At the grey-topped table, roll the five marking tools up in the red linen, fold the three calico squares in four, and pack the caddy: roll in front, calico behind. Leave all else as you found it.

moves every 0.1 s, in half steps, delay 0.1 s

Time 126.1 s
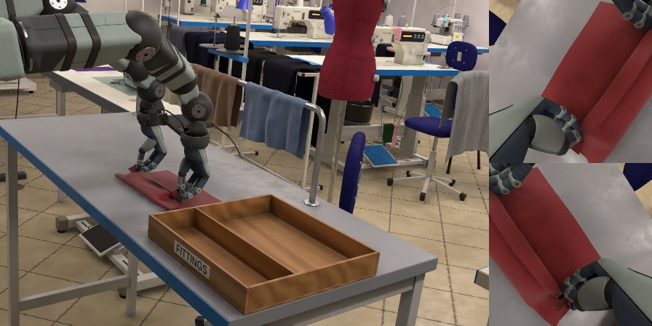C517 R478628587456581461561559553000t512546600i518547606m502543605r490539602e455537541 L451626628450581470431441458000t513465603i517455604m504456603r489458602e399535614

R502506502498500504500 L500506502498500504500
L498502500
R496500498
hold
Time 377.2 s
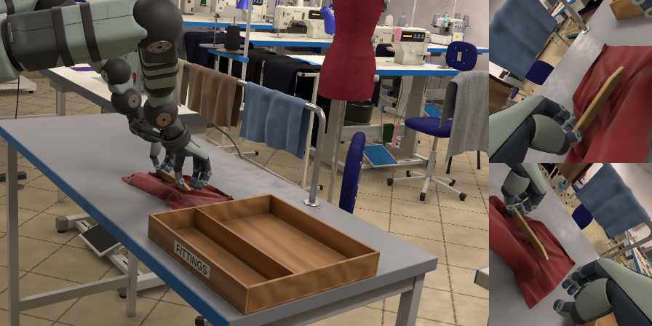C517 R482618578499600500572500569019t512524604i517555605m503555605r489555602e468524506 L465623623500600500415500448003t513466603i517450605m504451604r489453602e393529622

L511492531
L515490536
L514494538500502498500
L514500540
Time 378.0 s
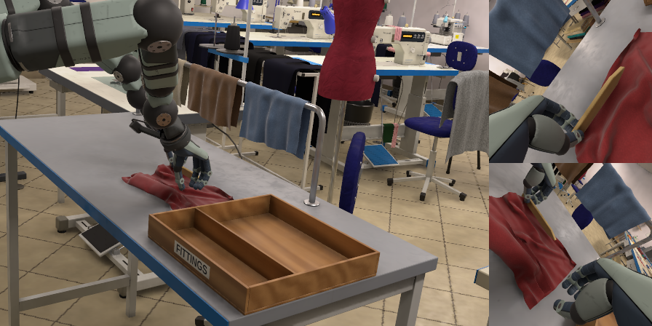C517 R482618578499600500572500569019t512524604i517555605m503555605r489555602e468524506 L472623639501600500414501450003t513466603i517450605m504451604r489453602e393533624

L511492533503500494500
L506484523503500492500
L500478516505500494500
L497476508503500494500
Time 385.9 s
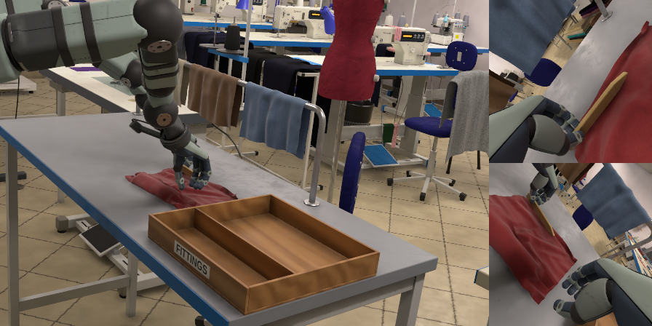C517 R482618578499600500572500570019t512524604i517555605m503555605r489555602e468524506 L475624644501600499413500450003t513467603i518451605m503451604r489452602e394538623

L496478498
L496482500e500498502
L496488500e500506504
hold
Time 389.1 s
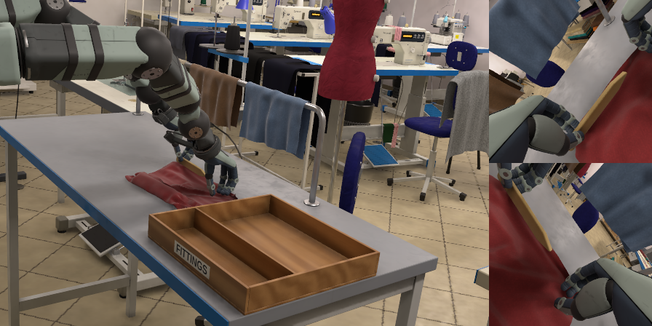C517 R498630604501600500572500569011t513527605i518551606m503551605r489552602e462541531 L475621644501600499413500450003t513467603i517451605m503451605r489452602e393535624

R496508498
R498506498
hold
R498504498
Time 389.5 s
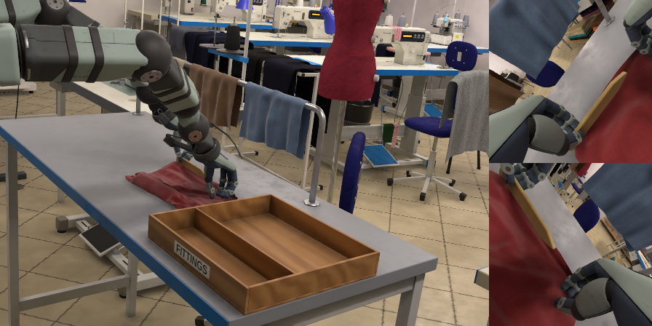C517 R498631603501600500572499569011t513527605i518551606m503551605r489552602e462542531 L475621644501600499413500450003t513467603i517451605m503451605r489452602e393535624

hold
hold
Rt500501499 L498500500
R498502498
hold
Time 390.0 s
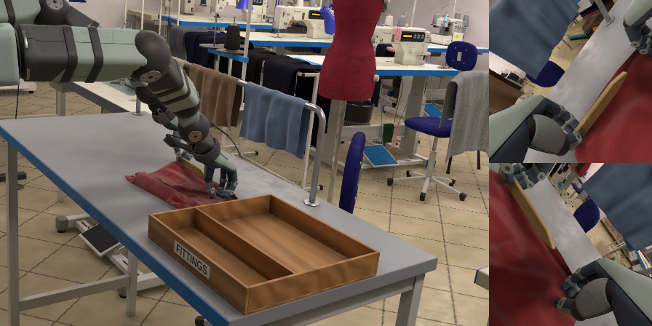C517 R498631604501600500572499569010t513528604i518551605m503551605r489552602e462542531 L475621644501600499413500450003t513467603i517451605m503451605r489452602e393536624

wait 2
Rt500499501
Lt499489496i500509497r501500500
Ri500501500 L496496500
L496494500496500498500
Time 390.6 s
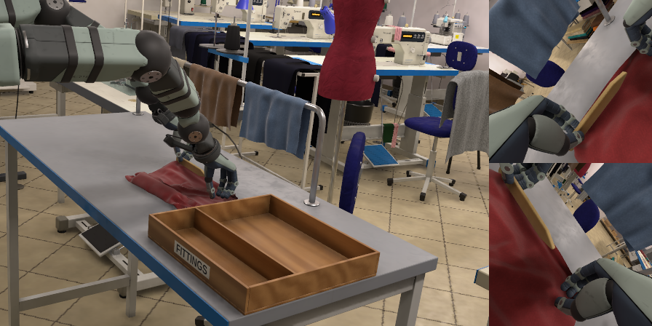C517 R498631604501600500572499569010t513528604i518551605m503551605r489552602e462542531 L475621644501600499413500450003t512467603i517451605m503451605r490452602e393535624

Rt500499500 L496492502492500495500
L496490502492500495500
L496488504490498495500
R498502498 L496488502490500495500
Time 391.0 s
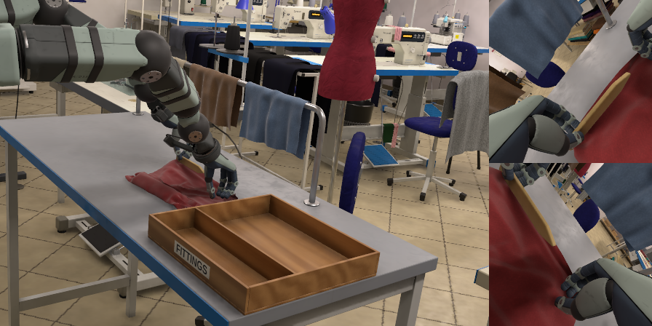C517 R498631604501600500572499569010t513528604i518551605m503551605r489552602e462542531 L475619644503600494414500450003t512467604i517451605m503451605r490451602e391534627

L494490503491500493500
Rt500498500 L493490505491500493500
L493490507492500495500
L491492505492500497500
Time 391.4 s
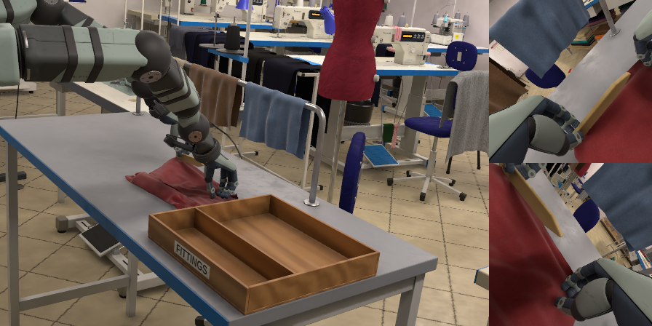C517 R498631604501600500572499569010t513528604i518551605m503551605r489552602e462542531 L474617645508599487414500450003t512467604i517451605m503451605r490451602e388534630

R498504498 L491492505492500497500
Rt500499501 L491490505494500495500
R496502498t500502500i500499500r500498500 L491490505494500495500t501489496r499501500
Rt501508498i500496499m500498499r500495500 L493490505494500495500
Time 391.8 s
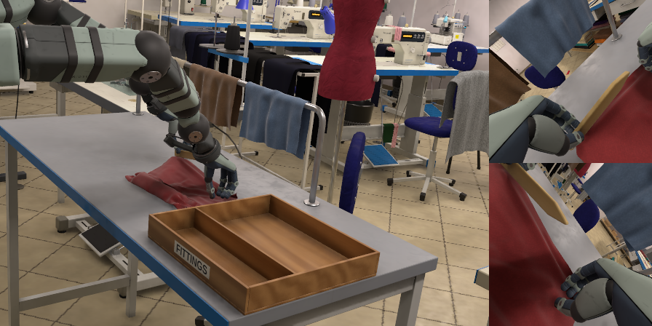C517 R498631604501600500572499569011t513527604i518551605m503551605r489552602e462542531 L473616646510598483414500450003t512467604i517451605m503451605r490451602e385533633

Rt501512496i500493498m500496499r500494500 L493492507494500497500
Rt501508497i500495498m500497499 L491492507494500497500
R498502496t500502500i500499500 L491492505494500497500
Rt500498501r500498500 L494492501496500498500
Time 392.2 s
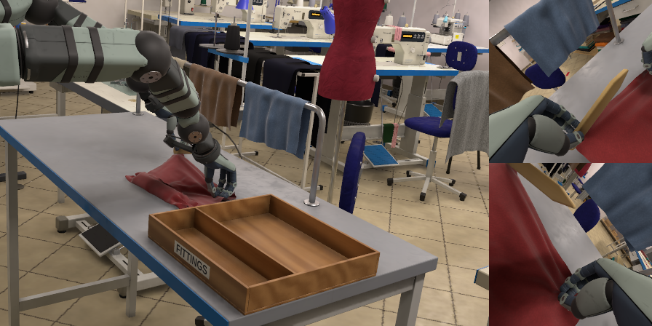C517 R498632604501600500572499569000t513536602i518546604m503547604r489546602e462542531 L471614648513597478414500450004t512467604i517451605m503451605r489451602e382533636

Rt500496502i500501501m500501501 L496494500498500498500
hold
Rr500499500
R498504496
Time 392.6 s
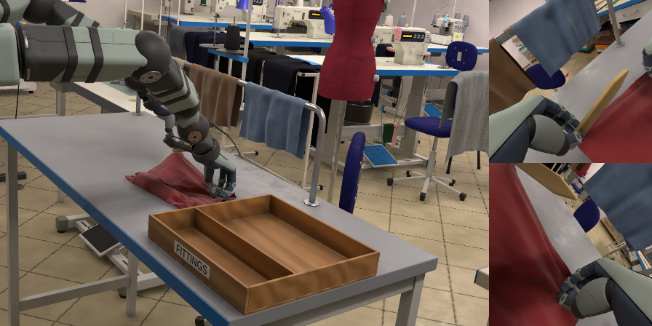C517 R498632604501600500572499569002t513533603i518547604m503548604r489544602e462542531 L471614648514596477414500450004t512467604i517451605m503451605r489451602e381533636

Rt500498501r500499500
hold
Rt499497501 L500500498
Rm500500501
R498502498 L500500496
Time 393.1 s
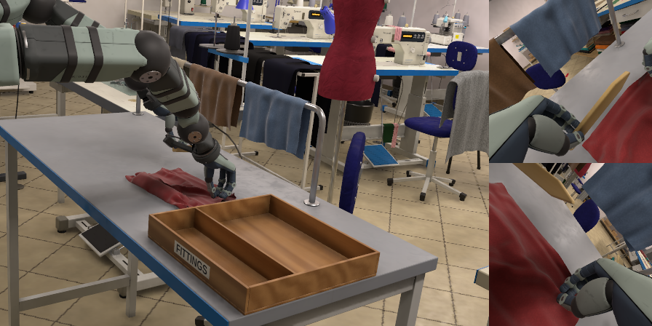C517 R498632604501600500572499569002t513533604i518547605m503548605r489543602e462542531 L471614648514596477414500450004t512467604i517451605m503451605r489451602e382533636

Rr500499500
hold
R498504496
R498500496 L498498496
R498494496 L497498492504500502500
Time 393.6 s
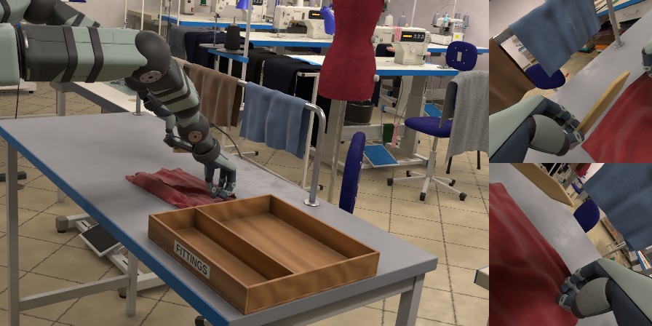C517 R498631604501600500572499569003t513532604i518547605m503547605r489542602e462542531 L471614648514596477414500450004t512467604i517451605m503451605r489451602e382533636

R498486496r500501500 L496500483508500505500
R498474496t500498500i500502500m500502500r500504501 L495502473510500505500
R495468491t500497500i500504501m500503500r500508500 L491502467512500505500
R494466481500498500500t500496500i500505501m500504500r500508500 L488502461513500507500
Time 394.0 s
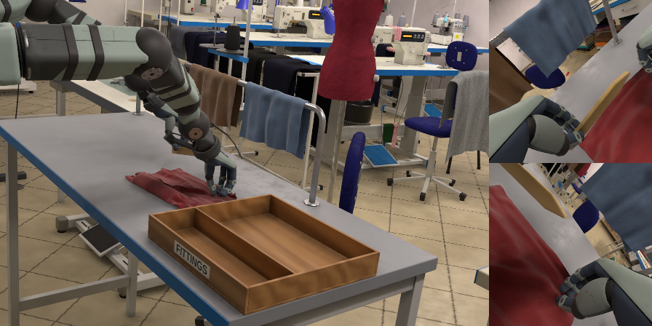C517 R498628603501600500572500569006t512530604i518548605m503549605r489545602e463538529 L471615644511598482414500450004t512467604i517451605m503451605r489451602e383530634

R491468471t500497500i500503500r500506500 L486504454513498507500
R492472461500498502500t500497500i500503500m500503500r500505500 L485508452511498507500
R490476459500496502500 L487508452509500507500
R490478459t500498500i500502500m500502500r500503500 L486508454509500507500t502489496r501502499
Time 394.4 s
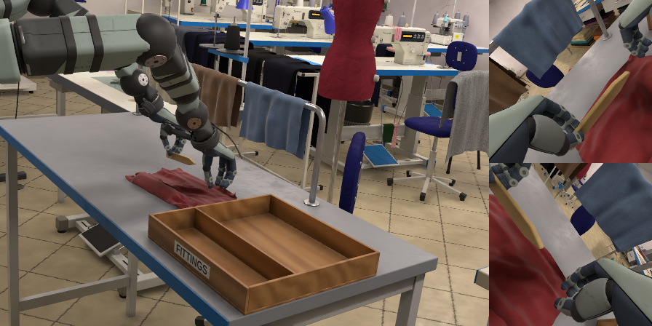C517 R497622597500600500571500570014t512526604i518552605m503552605r489552602e466531521 L468616635506599491414500449004t512467604i517451605m503451605r489451602e387527629

R488482461500496500500t500498500i500502500m500502500r500503500 L486510456510498505500
R482486460500496500500r500502500 L488514459510498505500
R480492462500496500500t500498500i500502500m500502500 L489518467508500505500
R479498466500496500500r500501500 L492516477
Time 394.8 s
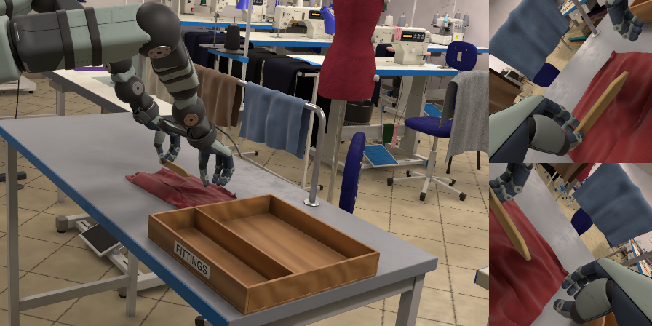C517 R494619588500600500569500572018t512524604i518555605m503554605r489555602e468527513 L466619626502600498415500448004t513468604i517451605m503451605r490452602e391526624

R480500474500496500500 L493512485502500502500
R482502478 L495510491
R484502482t500499500m500501500 L495508493502500500500t501489496r499500500
R487502487500498500500 L495504493
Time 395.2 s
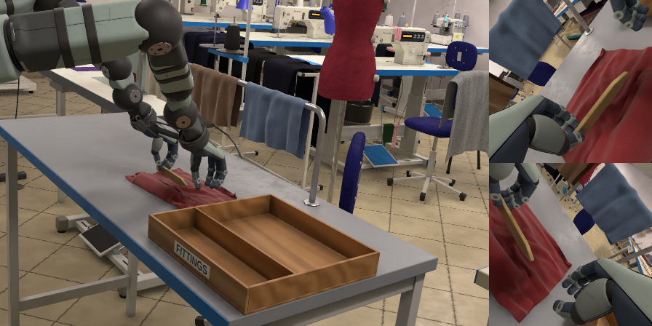C517 R490619582500600500568500574020t512523604i518556605m503556605r489556602e468526508 L465622624500600499415500448004t513468604i517451605m503451605r490452602e392528623

R491500491e503506492
Re502508496
hold
hold
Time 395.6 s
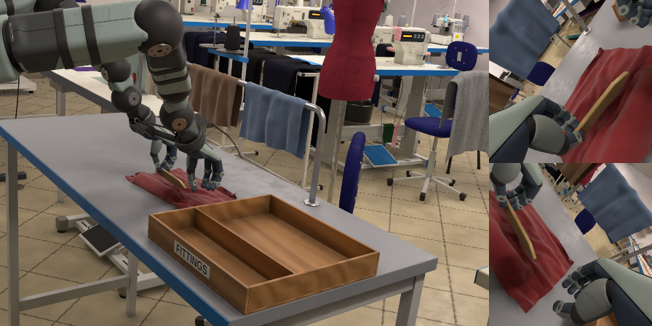C517 R489619581500600500567500574021t512523604i518556605m503556605r489556602e469526507 L465622623500600500414500448004t513468604i517451605m503451605r489452602e393528623

R498498500
hold
L496498502
hold
hold
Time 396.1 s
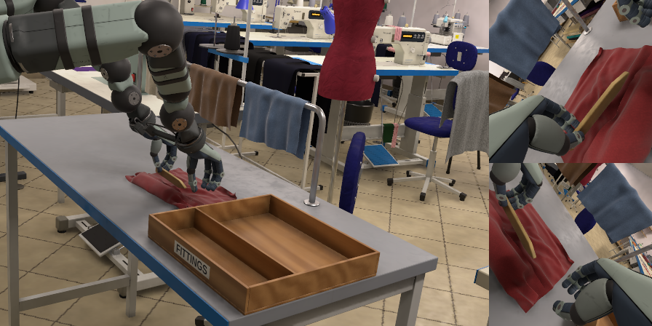C517 R489619581500600500567500574021t512523604i518556605m503556605r489556602e469526507 L464622623500600500415500448004t513468604i517451605m503451605r489452602e392528623

hold
L498502500500498500500
L496504500500496500500
L496506498500494500500
L496508498500494500500
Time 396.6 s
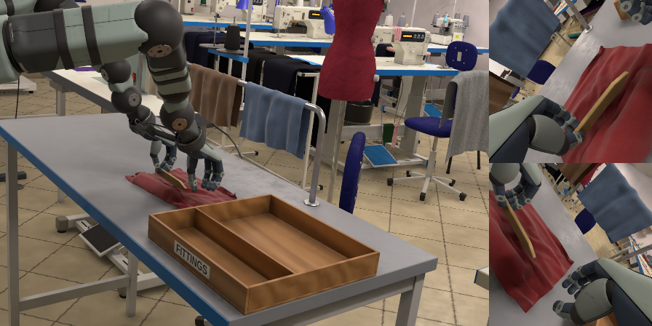C517 R489619581500600500567500574021t512523604i518556605m503556605r489556602e469526507 L464623623500600500416500446004t513468604i517451605m503451605r489452602e393528622

L496510498500494500500
L494512497
L496510500500498500500
L496506500
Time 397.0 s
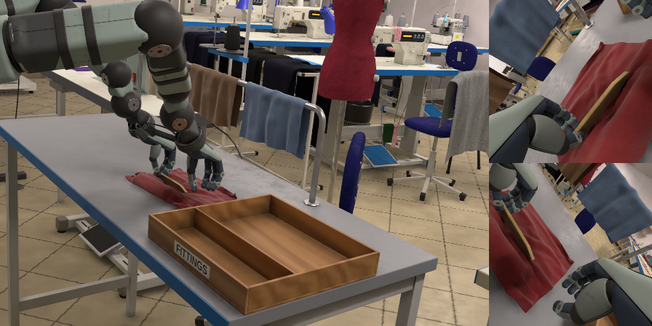C517 R489619581500600500567500574021t512523604i518556605m503556605r489556602e469526507 L464626623500600500418500443004t513468604i517451605m503451605r489452602e394530622

L498504500
L498504500
hold
Lt500489496r501501500
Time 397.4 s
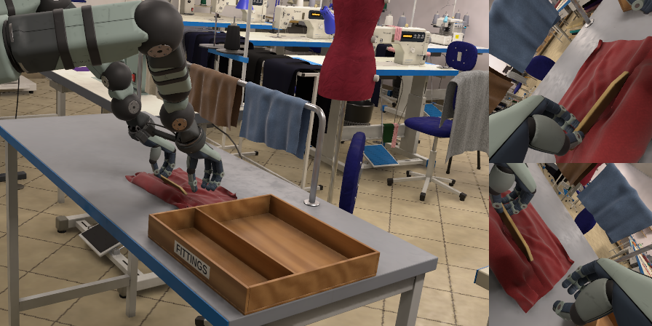C517 R489619581500600500567500574021t512523604i518556605m503556605r489556602e469526507 L464627623500600500418500443004t513468604i517451605m503451605r489452602e394531622

hold
hold
Lt500495498i500504498m500501499
L498498500t501500500i500500501m500501500r499500500
Lt500501500i500499500m500499500r499499500
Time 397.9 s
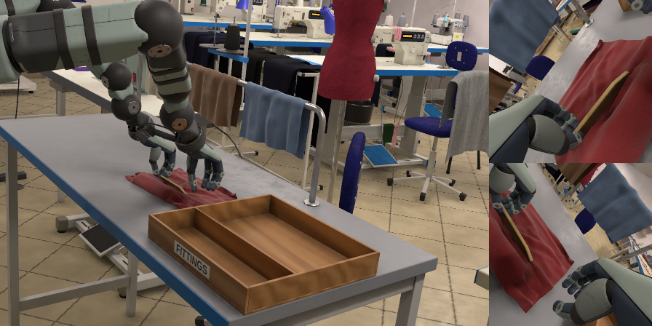C517 R489619581500600500567500574021t512523604i518556605m503556605r489556602e469526507 L464627623500600500418500443004t512468604i517451605m503451605r490452602e394531622

Li500499500
Lt500501500i500499499m500498500r500498500
Li500499500m500498500r500498500
Lt500503500i500497500m500497500r500496500
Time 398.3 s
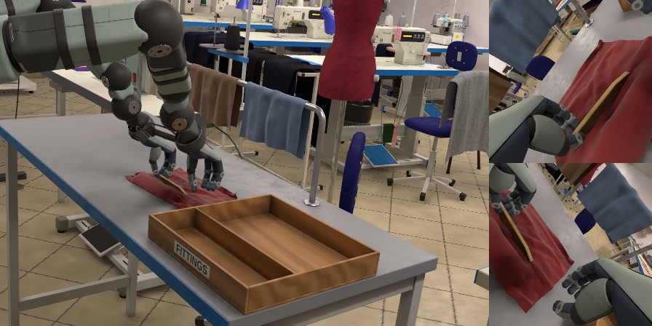C517 R489619581500600500567500574021t512523604i518556605m503556605r489556602e469526507 L464627623500600500418500443007t513470604i517449605m503450605r489450602e394531622

Lr500497500
Lt500503500m500498500r500497500
Lt500503500
Lr501499500
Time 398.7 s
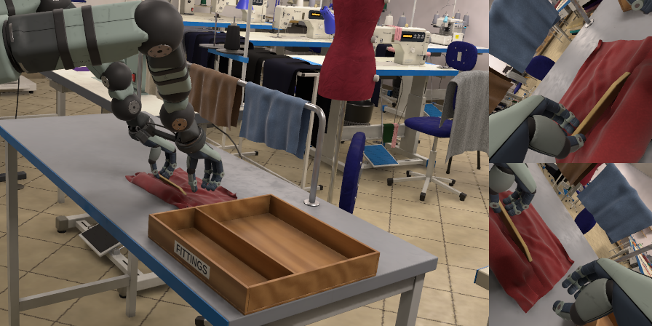C517 R489619581500600500567500574021t512523604i518556605m503556605r489556602e469526507 L464627623500600500418500443014t513473604i517447605m503447605r489446602e394531621

L498496500
L498490500
L498484500t500501501
L498480502
L496476504
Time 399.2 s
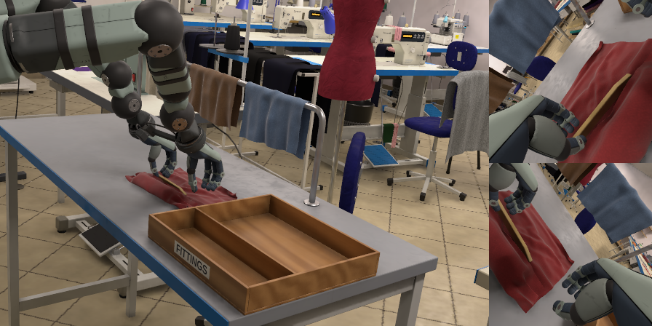C517 R489619581500600500567500574021t512523604i518556605m503556605r489556602e469526507 L464625623500600500418500443015t512475604i517447605m503447605r490446602e394529622

L492472503i500499500m500499500e491488509
L485472507t500501500r500499500
L479478512500504500500t500500499r499500500
L475484512500506500500t500501500i500499500m500499500r500499500
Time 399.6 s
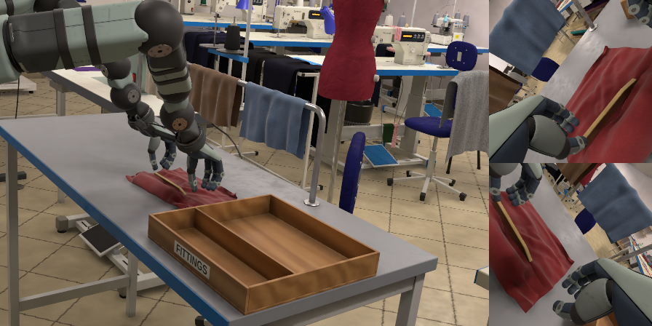C517 R489619581500600500567500574021t512523604i518556605m503556605r489556602e469526507 L462620624500600500417500444017t512475605i517446605m503446605r490446602e391525624

L473488513
L471492513500504498500t500502500i500499500m500499500r500498500
L471496513t500501500r500499500
L471500511500502500500i500499500r500499500
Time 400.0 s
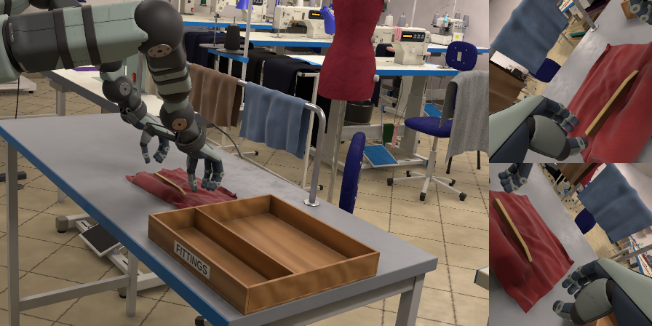C517 R489619581500600500567500574021t512523604i518556605m503556605r489556602e469526507 L457617627501600500416501447019t512476605i517445605m503445605r490444602e386522629

L473502507
L479502506500502500500
L481502506
L485500505t500501500m500499500
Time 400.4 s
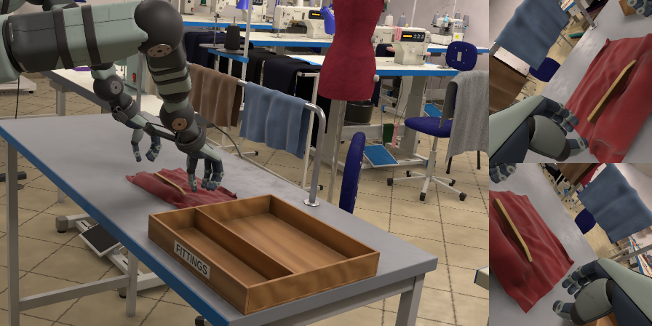C517 R489619581500600500567500574021t512523604i518556605m503556605r489556602e469526507 L452618629500600500415500447020t512477605i518444605m503445605r490444602e383521631

L488500503
hold
hold
hold
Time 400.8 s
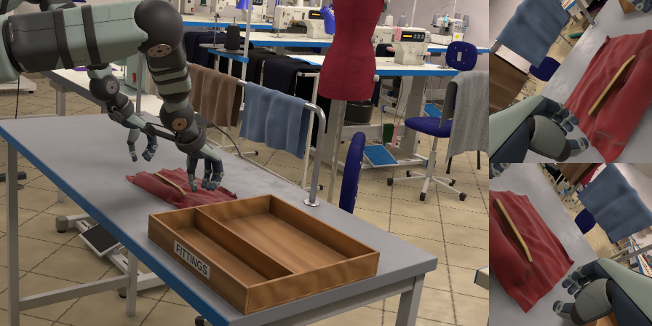C517 R489619581500600500567500574021t512523604i518556605m503556605r489556602e469526507 L450618629500600500415500448021t512478605i518444605m503444605r490444602e382521632

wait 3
L498500498
hold
hold
R493502505500502498500 L498500500
R489504511502506498500i500501500r500501500 L498502500
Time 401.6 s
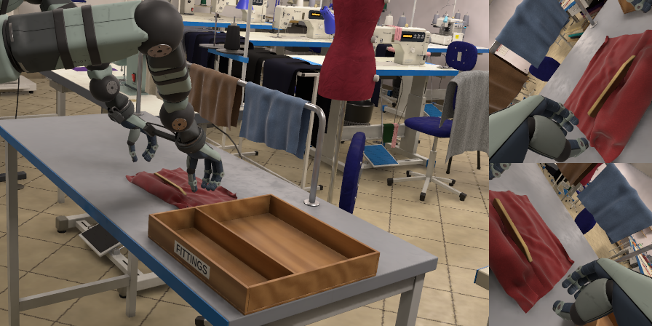C517 R489619581500600500567500574021t512523604i518556605m503556605r489556602e469526508 L450619629500600500415500448021t512478605i518444605m503444605r490444602e382521632

R484508521502508496500 L496504500
R481510526505510494500 L496506498i500499500r500499500
R479512528505512494500 L496510498500498500500
R482514524505512494500 L496514498500496500500
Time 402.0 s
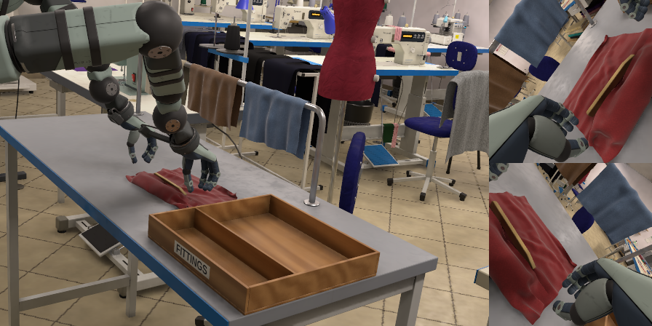C517 R486622586503600503572496570021t512523604i518556605m503556605r489557602e468528514 L450620629500600500415500447021t512478605i518444605m503444605r490443602e383522632

R484522519502508496500 L496520498
R490526515502504498500 L496526496
R493526509 L498526496
R496522504 L498520498
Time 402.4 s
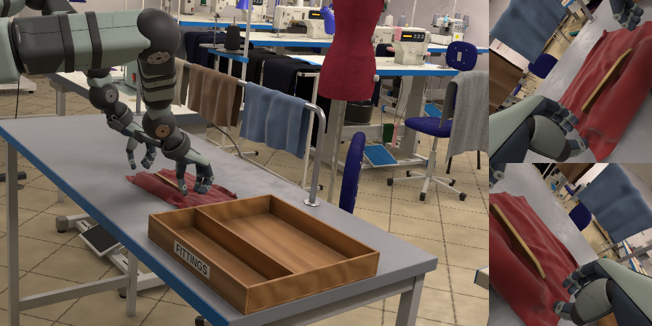C517 R484627590505600504575493566021t512523604i518557605m503556605r489557602e467533520 L450625629500600500416500446021t512478605i518443605m503444605r490443602e385526631

R498518500 L498512500
R498512500 L498506498
hold
hold
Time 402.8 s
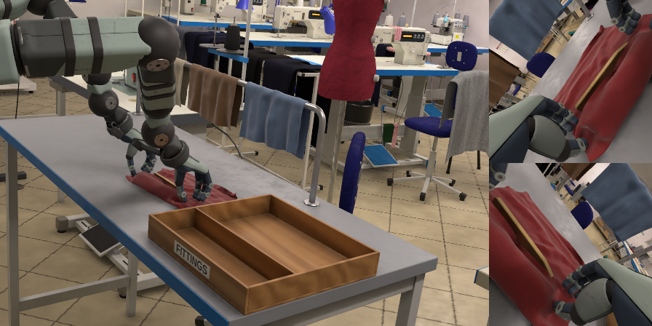C517 R483630590505600505575493566021t512523604i518557605m503556605r489557602e467535520 L450628628500600500416500446021t512478605i518443605m503444605r490443602e385528631

R498500498 L496500500
hold
hold
hold
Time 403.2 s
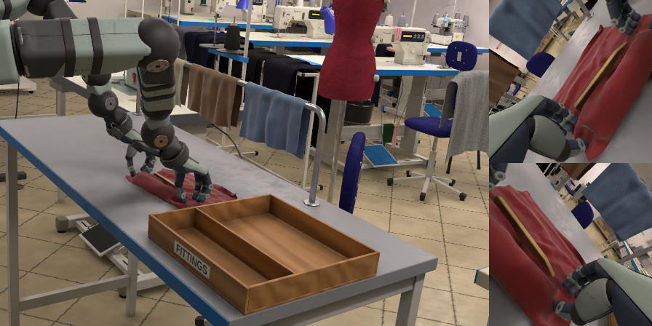C517 R483631590505600505575493566021t512523604i518557605m503556605r489557602e467535520 L450628629500600500416500446021t512478605i518443605m503444605r490443602e385528631

R498498500498502502500
R498500500495502506500
hold
R498502500
hold
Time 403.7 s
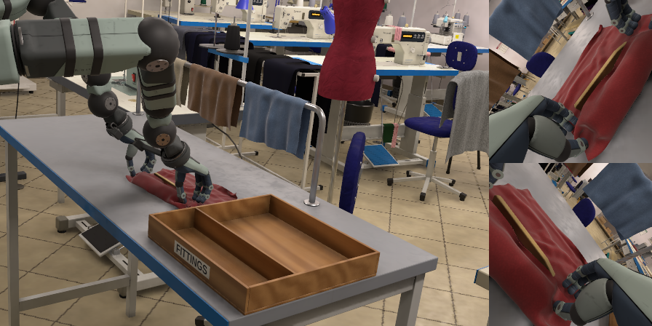C517 R483631590503600502576496565021t512523604i518557605m503556605r489557602e466535521 L450628629500600500416500446021t512478605i518443605m503444605r490443602e385528631

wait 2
Rt501499501
Rt501500501i500499500m500499500r500499500 Lt501499500i500501500m500501500r500501500
R498498498t501504499i500498499m500498499r500495500
Rt501509498i500495499m500497499r500493500
R498500498t501509498i500495499m500497499
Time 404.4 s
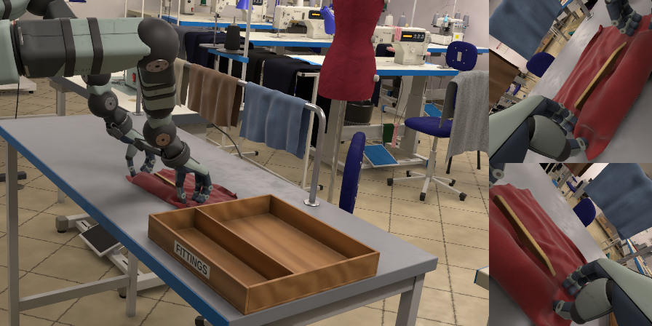C517 R483631590503600502576497565016t513526604i518554605m503555605r489553602e466535521 L450628629500600500416500446020t513477605i518444605m503445605r490444602e385528631

Rt501507498i500496499 Lt500499500i500501500m500501500r500501500
R496498498t500506498i500496499m500497499r500498500 Lt500497500
Lt500492498i500504499m501502499r500502500
R496498498 Lt500499500i500502500m500501500
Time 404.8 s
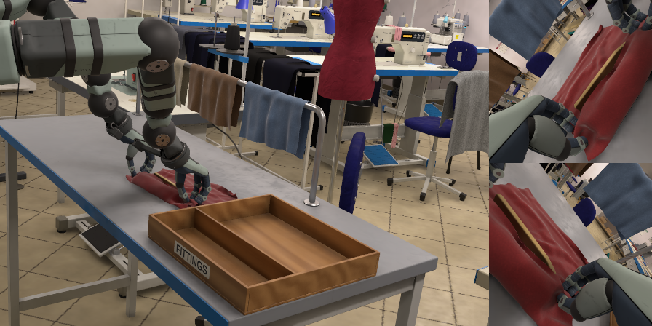C517 R483631590503600502576496565004t513534602i518549604m503552604r489550602e466535521 L450628629500600500416500446016t513474604i517445605m503446605r490445602e385528631

Rt500502500i500498500m500499500r500499500 Lt500497500i500502500m500502500r500505500
R496498498r500499500 Lt500502501i500499501m500500501r500502500
R496498498m500499500 Li500500501r500502500
R496498498t500502500i500498500m500498500r500498500 Lt500497499i500503499m500502499r500502500
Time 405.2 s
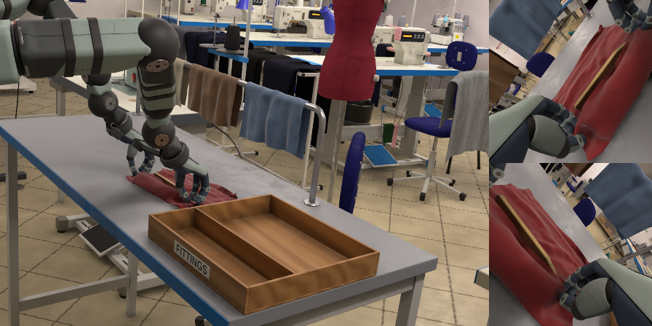C517 R483631590503600503576496565001t513535602i518548604m503551604r489549602e466535521 L450628629500600500416500446014t513473604i517446606m503446606r490448602e385528631

Lt500499500i500502500m500502500r500501500
R498498498r500498500 Lt500498499i500502499r500501500
R496498498t500503499i499498499m500498500r500498500 Lt500495499i500503500m500501500r500504500
Ri499497499 Lt500501500i501500500r500501500
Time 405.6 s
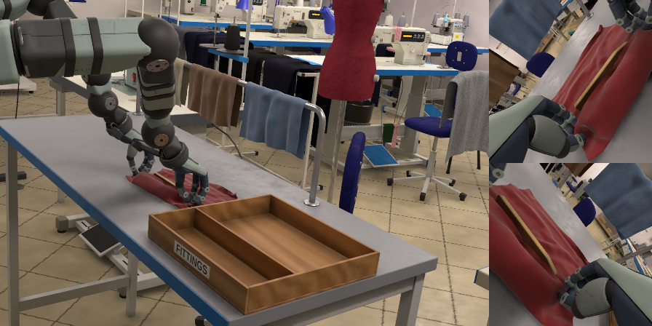C517 R482631590503600502576496565000t513536602i518547604m503549604r489547602e466535521 L450628629500600500416500446009t513471604i517449605m503448605r490450602e385528631

R498500498 Lt500498500i500502500m500502500r500504500
Rr500499500 Lt500502501i500501500r500499500
R498498498m500499500 Li500501500m500501500r500501500
R496498498t501503499 Lt500496499i500503499m500502499r500503500
R496498498 Lt500499500i500501500m500502500r500500499
Lt500497499i500501500m500501500r500503500
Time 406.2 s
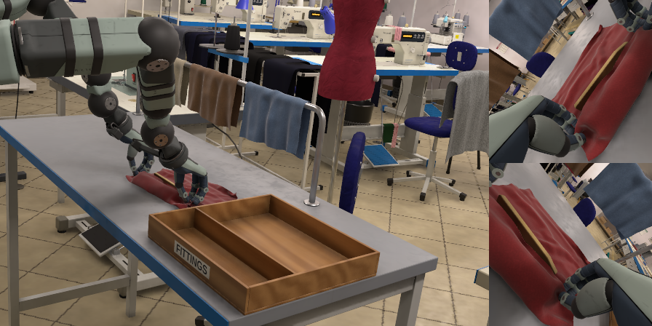C517 R482631589503600503576496565000t513536602i517547604m503547604r489545602e466535521 L450628629500600500416500446005t513469604i518452605m503451605r490453602e385528631

Rt501504499r500499500 Lt500494498i500503499m500502499r500502500
Lt501490497i499505498m500503499r500503500
R496498498
Ri500496499m500499500 Lt501494498
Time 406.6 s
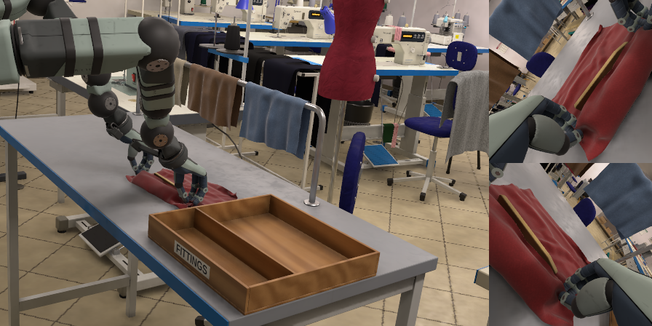C517 R482631589503600502576496565000t513536602i517547604m503547604r489544602e466535521 L450628629500600500416500446000t513464603i517453604m503453604r490456602e385528631

R496498498 Li500504499r500501500
Lt501494498m500502499
Li500505499r500501500
Ri500496499r500499500
Lr500501500
Rm500499500 Li500505498
Rt501505499 Lt501493498r500501500
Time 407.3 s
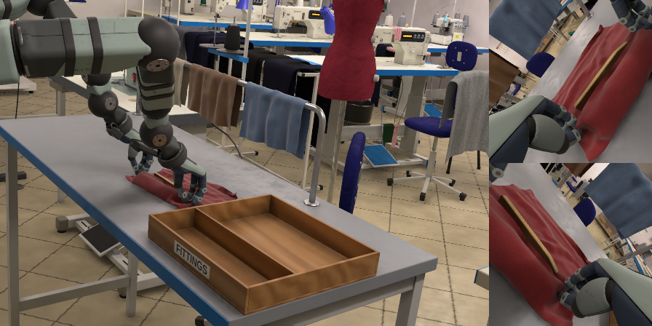C517 R482631589503600502576496565000t513536603i517547605m503546604r489543602e467535521 L450628629500600500416500446000t513464603i518453605m503454604r490458602e385528631

hold
Ri500495499m501499500
Rt501505498m501498500r500499500
R498498498 Lm500502499
R498496498t500506498i499494498 L498496500
R498492498m500498499r500499500 L498494500
R498488498 L498490498
R498484500i500494498r500499500e500496496 L498488498m501502500
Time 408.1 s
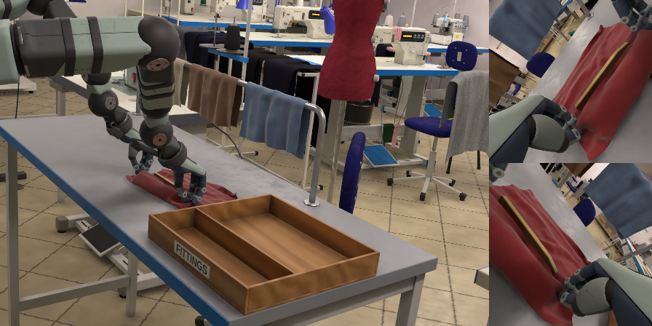C517 R482630589503600502576496565000t513536603i517546605m504545605r489542602e467534520 L450627629500600500416500446000t513464603i518453605m503454604r490458602e385527631

R498482500t501507497e500494496 L500486500i499506498
R498482500e500494496 L500488500
R498486500e500498498 L498490500m500502499r500501500
R498490498m500498499 L498492500t501493497
